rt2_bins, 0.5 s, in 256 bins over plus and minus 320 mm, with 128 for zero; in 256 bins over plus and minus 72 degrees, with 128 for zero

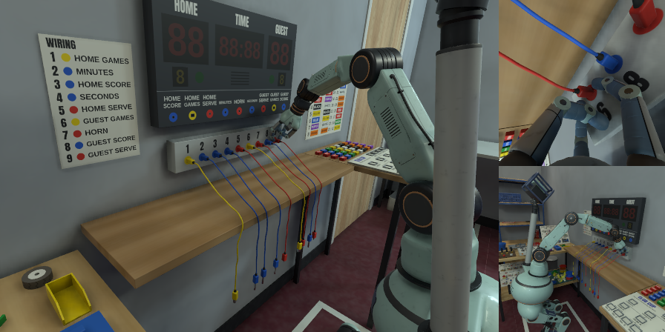R 598 -266 990, 49 0 -87, 87 1 49, 38, tips 0 28 102, 24 12 147, -24 12 147. Base. Camera -92 719 1262, 62 -72 -32, -74 -67 5

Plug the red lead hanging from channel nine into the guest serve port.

0 107 127 132 139 135 117 186 128 128 128 128 128 128 128 128 128 128 128 128
